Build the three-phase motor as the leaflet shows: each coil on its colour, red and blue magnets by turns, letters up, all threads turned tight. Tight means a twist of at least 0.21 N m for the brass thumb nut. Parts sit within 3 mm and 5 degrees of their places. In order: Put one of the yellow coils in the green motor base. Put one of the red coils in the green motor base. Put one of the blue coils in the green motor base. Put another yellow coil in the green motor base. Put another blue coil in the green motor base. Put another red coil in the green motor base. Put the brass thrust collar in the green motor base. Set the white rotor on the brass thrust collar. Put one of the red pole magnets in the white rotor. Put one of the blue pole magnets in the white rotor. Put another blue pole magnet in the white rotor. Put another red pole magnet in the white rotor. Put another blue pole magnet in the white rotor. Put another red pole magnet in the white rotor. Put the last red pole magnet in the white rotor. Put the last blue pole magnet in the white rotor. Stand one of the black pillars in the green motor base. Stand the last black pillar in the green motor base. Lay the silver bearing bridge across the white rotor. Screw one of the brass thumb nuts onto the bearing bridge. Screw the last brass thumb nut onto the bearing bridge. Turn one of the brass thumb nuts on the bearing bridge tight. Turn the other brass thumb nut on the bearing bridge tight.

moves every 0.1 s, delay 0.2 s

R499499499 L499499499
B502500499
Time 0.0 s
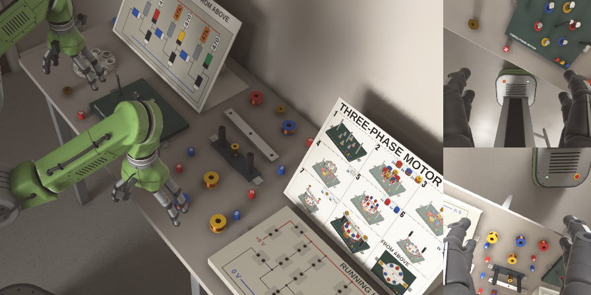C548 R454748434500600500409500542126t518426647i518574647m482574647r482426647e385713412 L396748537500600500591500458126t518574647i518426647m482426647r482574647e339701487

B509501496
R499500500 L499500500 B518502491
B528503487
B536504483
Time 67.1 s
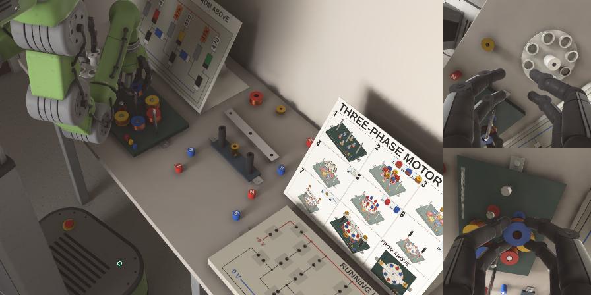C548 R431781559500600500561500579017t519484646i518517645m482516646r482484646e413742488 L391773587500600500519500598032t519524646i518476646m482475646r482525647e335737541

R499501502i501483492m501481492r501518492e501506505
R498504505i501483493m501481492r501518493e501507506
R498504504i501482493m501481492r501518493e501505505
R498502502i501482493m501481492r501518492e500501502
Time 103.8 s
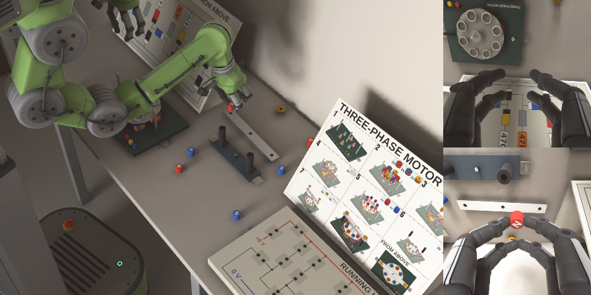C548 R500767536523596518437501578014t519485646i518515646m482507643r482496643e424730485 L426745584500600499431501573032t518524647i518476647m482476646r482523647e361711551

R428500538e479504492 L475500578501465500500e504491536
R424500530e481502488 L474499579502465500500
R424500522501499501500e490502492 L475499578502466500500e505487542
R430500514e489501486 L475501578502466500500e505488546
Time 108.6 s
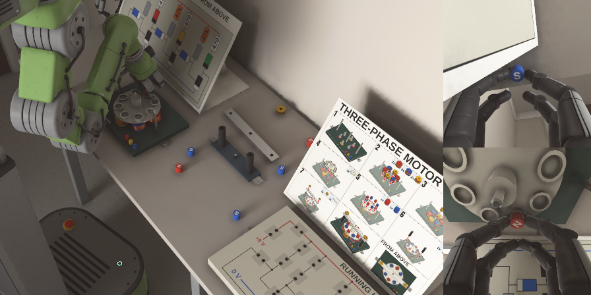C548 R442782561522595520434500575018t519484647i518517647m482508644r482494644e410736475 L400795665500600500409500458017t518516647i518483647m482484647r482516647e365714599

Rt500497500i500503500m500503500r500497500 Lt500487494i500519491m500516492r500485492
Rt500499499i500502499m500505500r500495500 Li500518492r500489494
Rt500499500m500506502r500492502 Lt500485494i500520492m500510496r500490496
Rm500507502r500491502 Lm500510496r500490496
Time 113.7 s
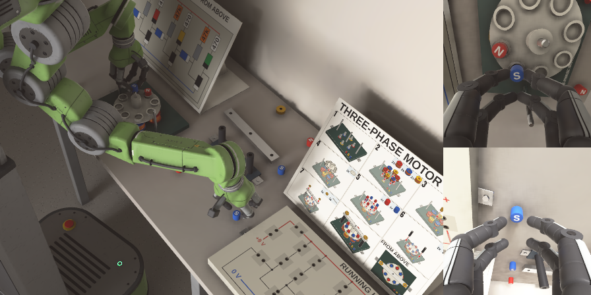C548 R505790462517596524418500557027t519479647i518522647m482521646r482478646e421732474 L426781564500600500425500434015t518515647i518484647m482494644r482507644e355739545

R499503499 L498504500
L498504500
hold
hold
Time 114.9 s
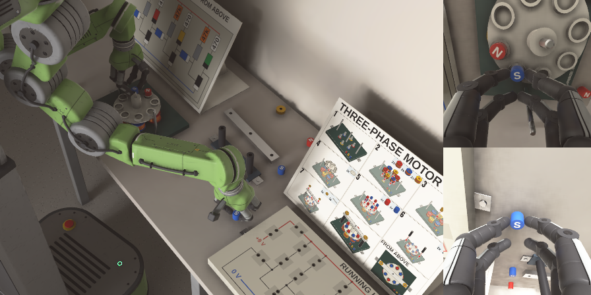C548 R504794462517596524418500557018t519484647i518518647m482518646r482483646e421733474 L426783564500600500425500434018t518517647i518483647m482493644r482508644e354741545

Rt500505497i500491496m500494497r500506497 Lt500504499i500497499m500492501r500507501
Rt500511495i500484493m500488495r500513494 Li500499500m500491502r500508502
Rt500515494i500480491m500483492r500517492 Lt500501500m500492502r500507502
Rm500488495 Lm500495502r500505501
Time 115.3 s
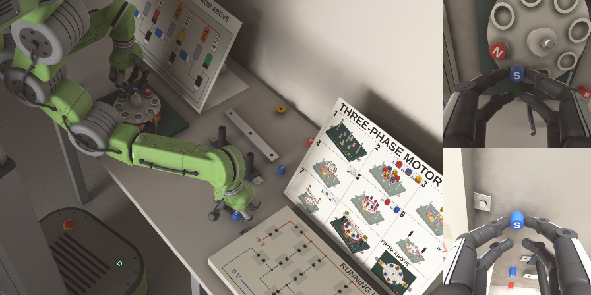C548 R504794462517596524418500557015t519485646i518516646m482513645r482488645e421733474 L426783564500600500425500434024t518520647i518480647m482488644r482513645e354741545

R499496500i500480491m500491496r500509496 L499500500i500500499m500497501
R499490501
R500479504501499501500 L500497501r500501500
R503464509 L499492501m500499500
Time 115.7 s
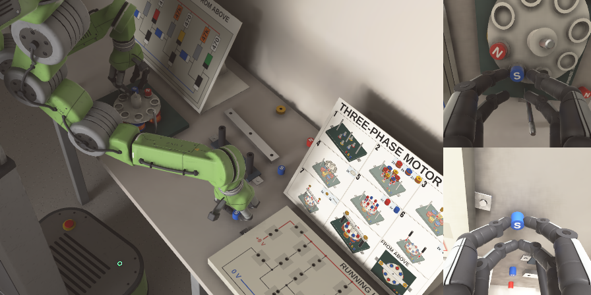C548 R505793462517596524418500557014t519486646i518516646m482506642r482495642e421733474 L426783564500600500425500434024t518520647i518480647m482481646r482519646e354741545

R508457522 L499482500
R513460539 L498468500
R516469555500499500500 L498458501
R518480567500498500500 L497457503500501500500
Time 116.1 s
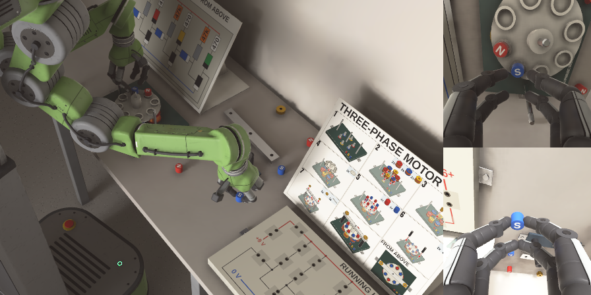C548 R506781467516596524418499557014t519486646i518516646m482506642r482495642e423729474 L427780564500600500425500434024t518520647i518480646m482480646r482520646e355739545

R515489575500498500500 L489466511500507500500
R510496578500498500500 L477480524500516500500
R499500579 L466494537500524501500
R489503578501499499500 L459503546500529501500
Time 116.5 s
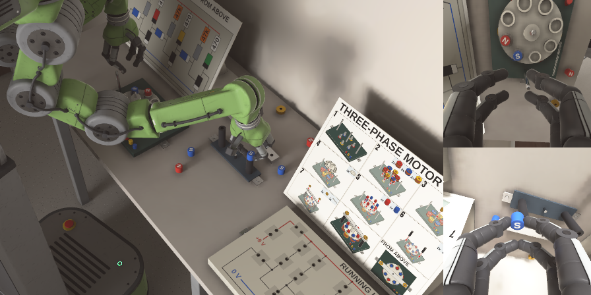C548 R514772493515596524417500555014t519486646i518516646m482506642r482495642e429728478 L425763566501600501422501437024t518520647i518480646m482480646r482520646e356729546

R476505574501499499500 L457513548500531500500
R463505570500498500500e487502512 L458524546500530500500
R450503561 L467526536501524501500
R439502551500499501500 L478521523501515501500
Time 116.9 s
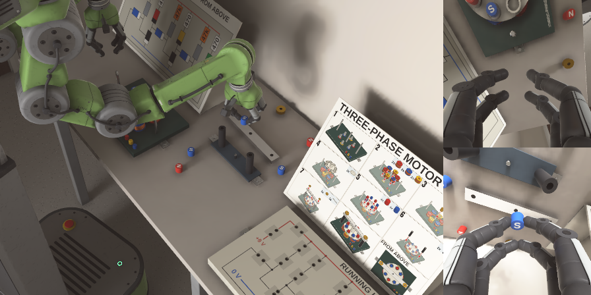C548 R509773529515596523416500554014t519486646i518516646m482506642r482495642e430730485 L408765586501600500403501476024t518520647i518480646m482480646r482520646e346727547

R432502539 L489512511501508500500
R426501529
R424501519501498500500 L499500500
R424501511502497500500
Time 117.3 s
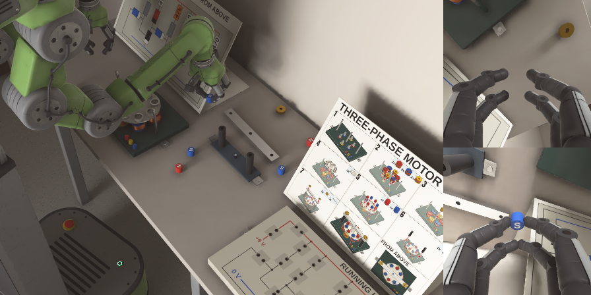C548 R483774549514596522415501553014t519486646i518516646m482506642r482495642e420731486 L400773595501600499400501496024t518520647i518480646m482480646r482520646e343730547

R432501504502497500500
R445501500502497501500
R462501498502498501500
R478501498
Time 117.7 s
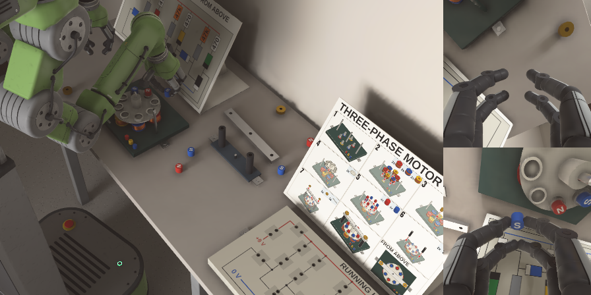C548 R454774554515596524413501550014t519486646i518515646m482506642r482495642e409733475 L400773595501600500400501496024t518520647i518480646m482480646r482520646e343730547

R490500498501499500500
hold
hold
R499500499500500501500
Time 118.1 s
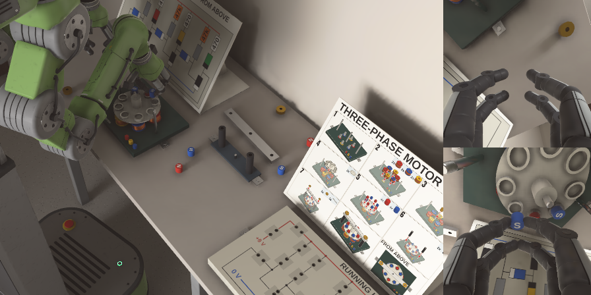C548 R446774554515595526413500549014t519486646i518515646m482506642r482495642e406733469 L400773595501600500400501496024t518520647i518480646m482480646r482520646e343730547

hold
hold
R501506499
R503513499499500499500
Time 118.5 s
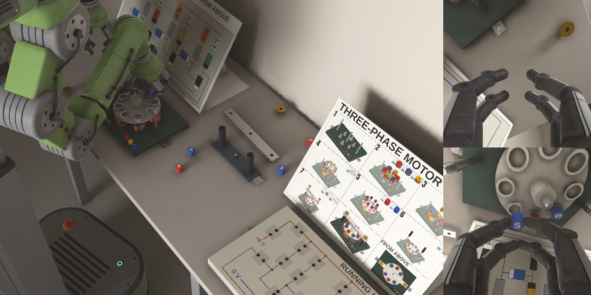C548 R446775554514596526413499549014t519486646i518515646m482506642r482495642e406733469 L400773595501600500400501496024t518520647i518480646m482480646r482520646e343730547

R502511498
R500505499
R499503499
R499504499
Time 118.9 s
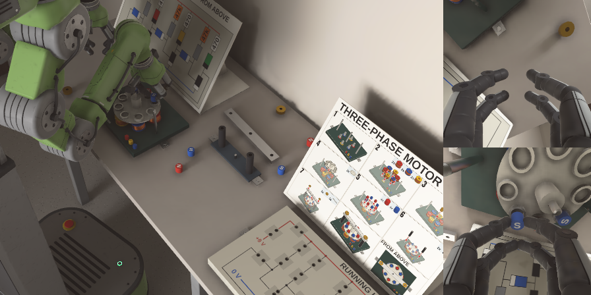C548 R447778553515596525413501549014t519486646i518515646m482506642r482495642e406734469 L400773595501600500400501496024t518520647i518480646m482480646r482520646e343730547

R499504499
R500504499
R500504499
R499504499
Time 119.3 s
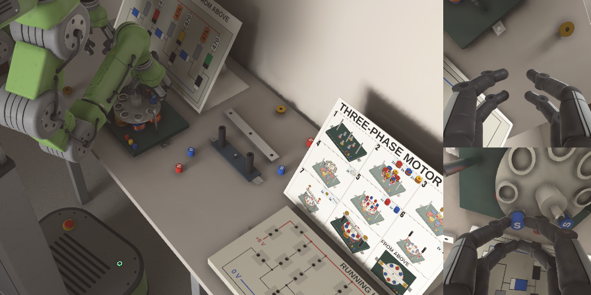C548 R447780553515596525413501549014t519486646i518515646m482506642r482495642e406734468 L400773595501600500400501496024t518520647i518480646m482480646r482520646e343730547

hold
hold
hold
Rt500507497i500490496m500495498r500504498
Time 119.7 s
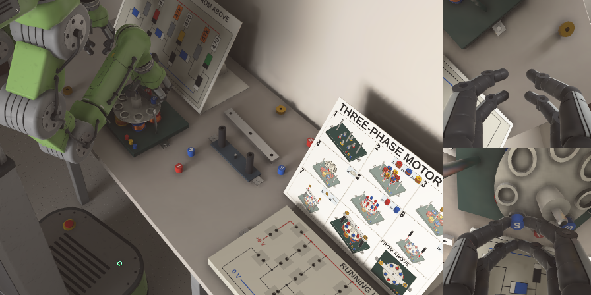C548 R447782553515596525413501549014t519486646i518515646m482506642r482495642e406735468 L400773595501600500400501496024t518520647i518480646m482480646r482520646e343730547

R500500500t500499500i500499500m500499500r500501500
Ri500501500m500501500r500499500
Rt500499500i500501500m500502500r500499500
Rt500499500i500502500m500502500r500498500
Rt500498500i500503500m500503500r500497500
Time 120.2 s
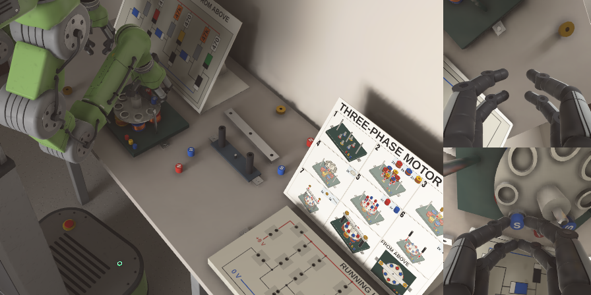C548 R447782553515596525413501549016t519484646i518516646m482507643r482494643e406735468 L400773595501600500400501496024t518520647i518480646m482480646r482520646e343730547

Rt500497500
Rt500498500i500501500m500504501r500495501
R499499499m500506502r500493502
Rt500499500m500507503r500492503
Rm500506502r500493502
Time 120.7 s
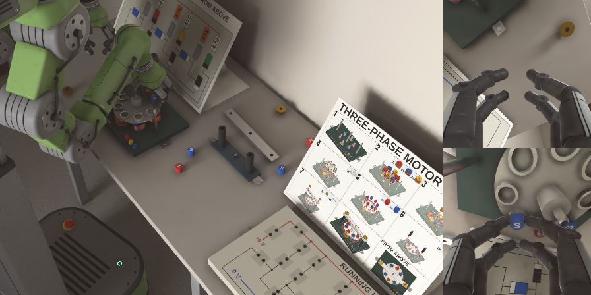C548 R447782553515596525413501549023t519481647i518520647m482511643r482490643e406735468 L400773595501600500400501496024t518520647i518480646m482480646r482520646e343730547

Rm500504502r500495502
R499497500m500503501
R499493500
R500483499
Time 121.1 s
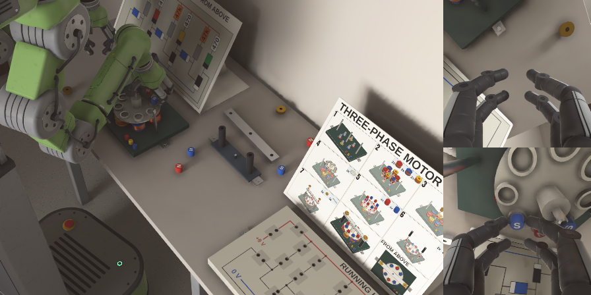C548 R447782553515596525413501549024t519480647i518520647m482518646r482483645e406735468 L400773595501600500400501496024t518520647i518480646m482480646r482520646e343730547

R502470499501501501500r500499500
R510463500500502501500
R521464501499505500500
R536473502499508500500
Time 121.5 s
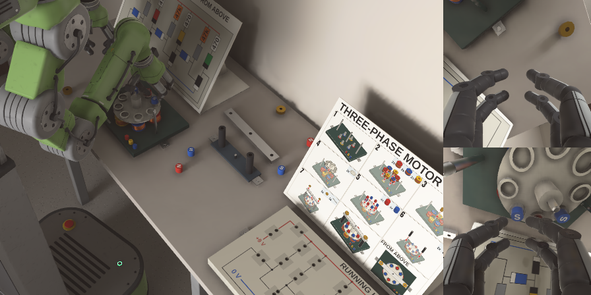C548 R447775553514596526413500549024t519480647i518520647m482520647r482481646e406733469 L400773595501600500400501496024t518520647i518480646m482480646r482520646e343730547

R551484503499511501500
R563493500499512501500
R570497497499513500500
R572499491499514499500
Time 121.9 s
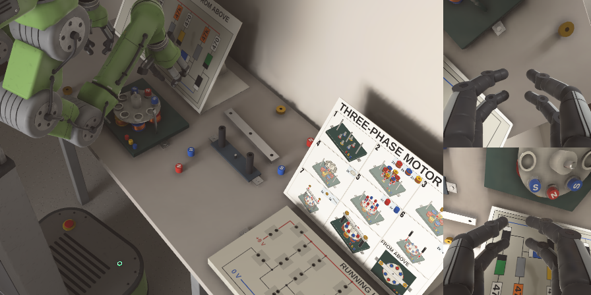C548 R458764554516596524417500556024t519480647i518520647m482520647r482480646e411730479 L400773595501600500400501496024t518520647i518480646m482480646r482520646e343730547

R572499486500513499500
R571499481501512498500
R571499479501512498500
R569500476500512498500e539490510
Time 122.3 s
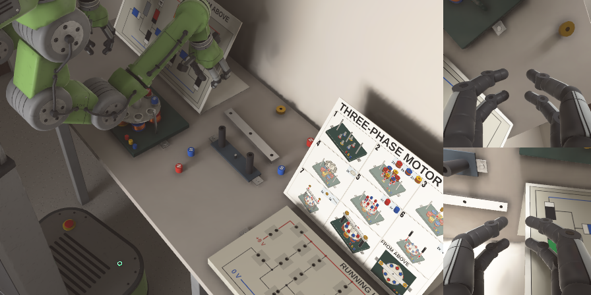C548 R491763551519596519430499572024t519480647i518520647m482520647r482480646e425729491 L400773595501600500400501496024t518520647i518480646m482480646r482520646e343730547

R569500475500512498500e540487507
R567505473500512498500
R564512472500512498500
R561523471501511498500
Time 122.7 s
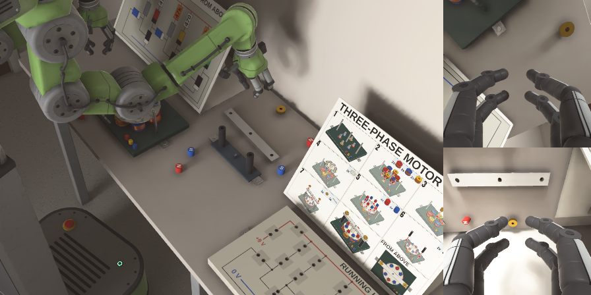C548 R520763541522596516443499582024t519480647i518520647m482520647r482480646e441724495 L400773595501600500400501496024t518520647i518480646m482480646r482520646e342730547

R556533471501511498500
R547538473500510498500
R537539478500508498500
R524532485500505498500
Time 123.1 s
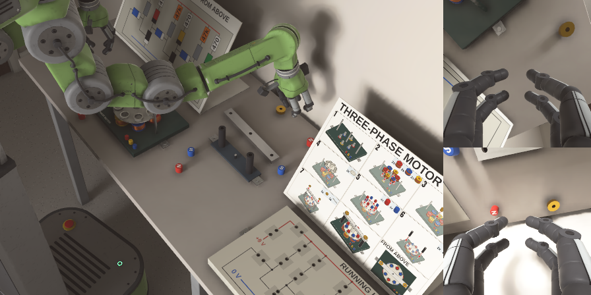C548 R546772529525596513457499590024t519480647i518520647m482520647r482480646e458720495 L400773595501600500400501496024t518520647i518480646m482480646r482520646e342730547

R512521492500503498500
R504510497
hold
R499500500
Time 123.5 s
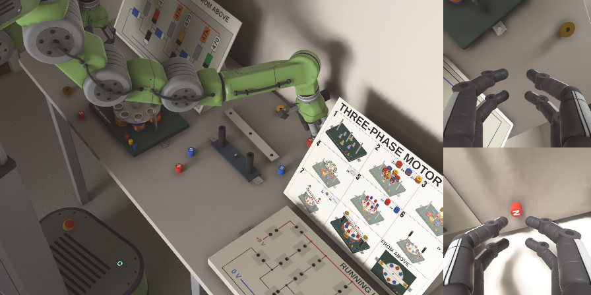C548 R559786522526596510465500594024t519480647i518520647m482520647r482480646e468718494 L400773595501600500400501496024t518520647i518480646m482480646r482520646e342730547

hold
hold
R499503501t500498500i500502500m500502500r500499500
R499507502500501499500
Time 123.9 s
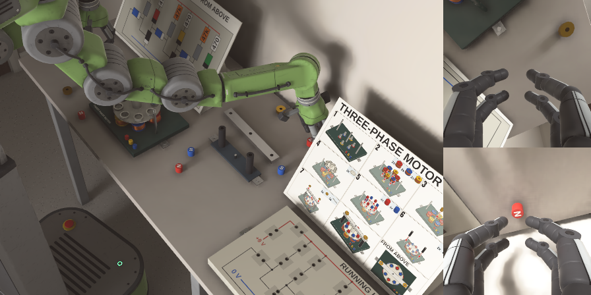C548 R559787522527596510465500594024t519480647i518520647m482520647r482480646e468718494 L400773595501600500400501496024t518520647i518480646m482480646r482520646e342730547

R499511502
R499512501r500499500
R498511500
R498507499
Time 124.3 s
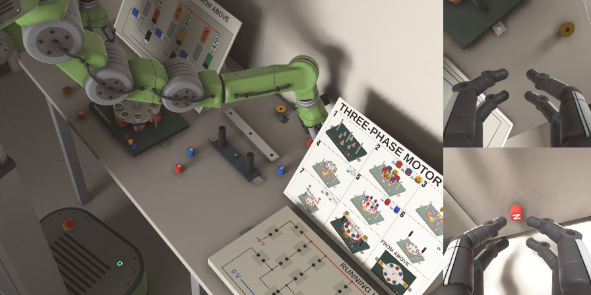C548 R559790523528595510466500594027t519478647i518521647m482521647r482479646e468719495 L400773595501600500400501496024t518520647i518480646m482480646r482520646e342730547

R499502499
hold
hold
hold
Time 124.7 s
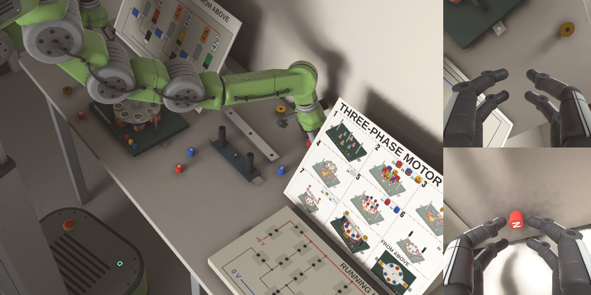C548 R559794523528595510466500594027t519478647i518522647m482522647r482479647e468719495 L400773595501600500400501496024t518520647i518480646m482480646r482520646e342730547

hold
Rt500503500i500497500m500497500r500503500
Rt500505500i500495500m500495500r500505500
Rm500495500
Rt500505500i500495500m500495500r500505500
Rt500502500i500498500m500498500r500502500
Rt500505498i500492497m500493497r500507497
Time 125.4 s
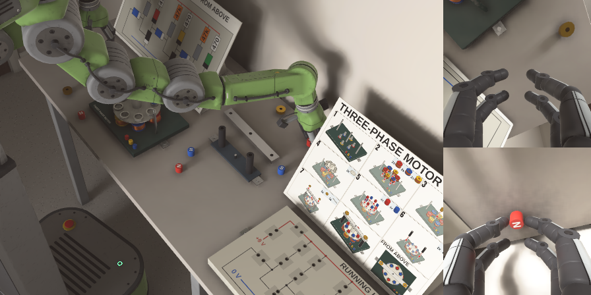C548 R559794523528595510466500594020t519482647i518518647m482518647r482482647e468719495 L400773595501600500400501496024t518520647i518480646m482480646r482520646e342730547

Rt500510496i500485494m500486494r500514494
R499499500t500513494i500480491m500482492r500518492
R499498500
R498494500t500514495i500480492m500490496
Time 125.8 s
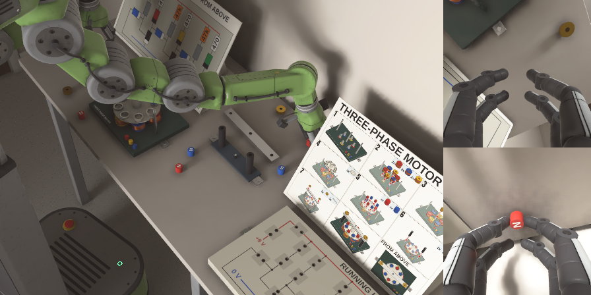C548 R559794523528595510466500594015t519485646i518516646m482510644r482490644e468719495 L400773595501600500400501496024t518520647i518480646m482480646r482520646e342730547

R497487501
R495473503500498500500
R489459508500496500500
R478449517500493500500
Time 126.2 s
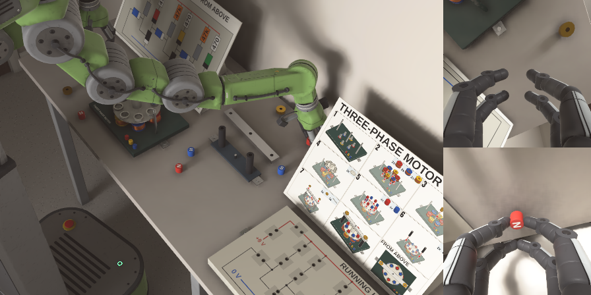C548 R559793523528595510466500594014t519485646i518515646m482506643r482494642e468719495 L400773595501600500400501496024t518520647i518480646m482480646r482520646e342730547

R465447526500489500500
R451445534500485501500
R442446539500482501500
R436451540500481501500
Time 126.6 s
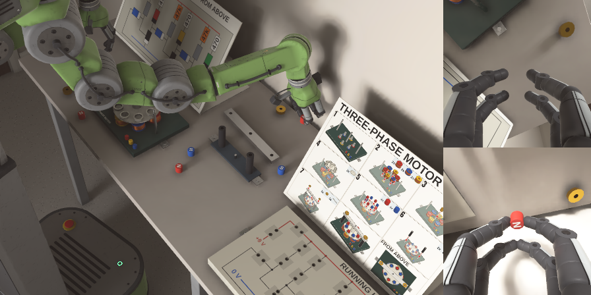C548 R551773529528595513457500590014t519485646i518515646m482506643r482494642e460720495 L400773595500600500400500496024t518520647i518480646m482480646r482520646e342730547

R432460538500480501500
R430475534500480501500
R428489531500479502500
R427497527499479502500
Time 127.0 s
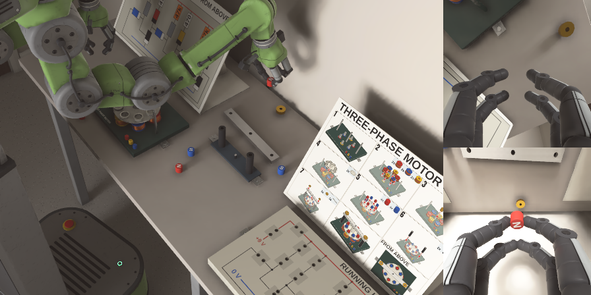C548 R525753545524595520435501576014t519485646i518515646m482506643r482494642e447720498 L400773595500600500400500496024t518520647i518480646m482480646r482520646e342730547

R425499524499479501500
R424500519500480501500
R423500515500480501500
R423500511500479502500
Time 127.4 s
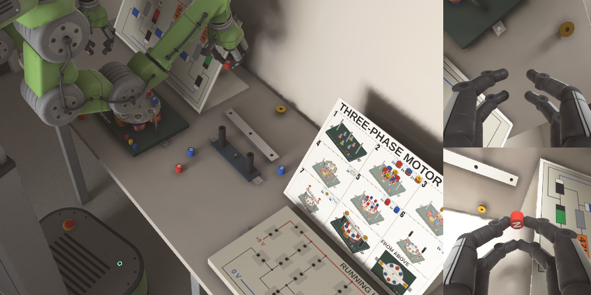C548 R496750557518595525416501554014t519485647i518515646m482506643r482494642e432723496 L400773595500600500400500496024t518520647i518480646m482480646r482520646e343730547

R422502507500479502500
R422508502500479501500e471498472 Le500501500
R422517499500480501500
R425530495500480501500
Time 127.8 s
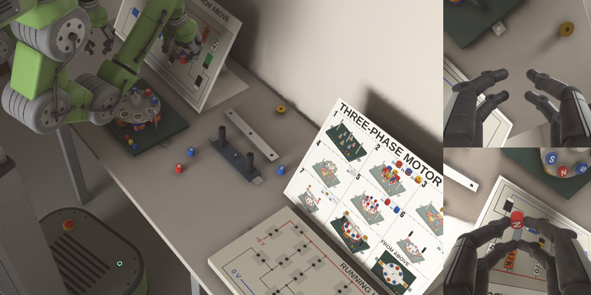C548 R464750563509595529404501528014t519485647i518515646m482506643r482494642e418726489 L400773595501600500400501496024t518520647i518480646m482480646r482520646e343730547

R430542493500481501500
R443546492500485501500
R458542493500489501500
R474530494500493502500
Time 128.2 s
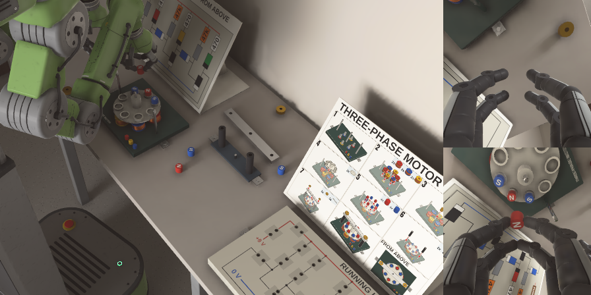C548 R433761561502595530400501501014t519485647i518515646m482506643r482494642e409729474 L400773595501600500400501496024t518520647i518480646m482480646r482520646e343731547

R486518496500496501500
R494507498
hold
R499500500
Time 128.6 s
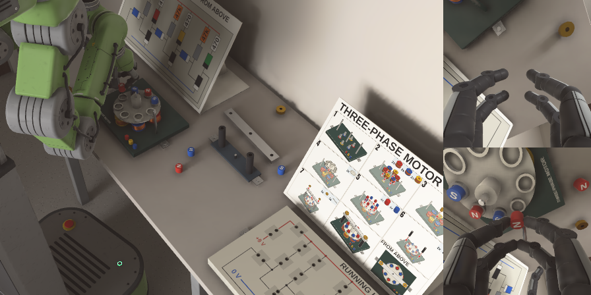C548 R421774559498596530400501490014t519485647i518515646m482506643r482494642e408732467 L400773595501600500400501496024t518520647i518480646m482480646r482520646e343731547

hold
R500501499e500507501
R500507498e499508499
R501513498e499506497
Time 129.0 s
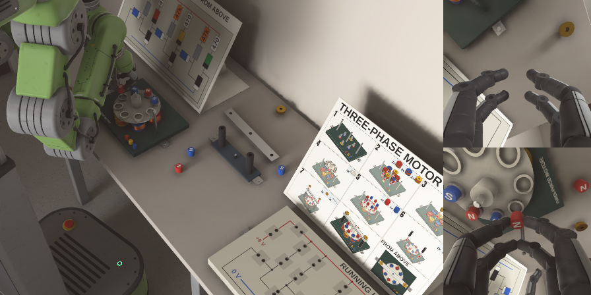C548 R420775559497595530401500490014t519485647i518515646m482506643r482494642e408733467 L400773595501600500400501496024t518520647i518480646m482480646r482520646e343731547

R501511499
R500507499501500500500
R499504499
R499504499
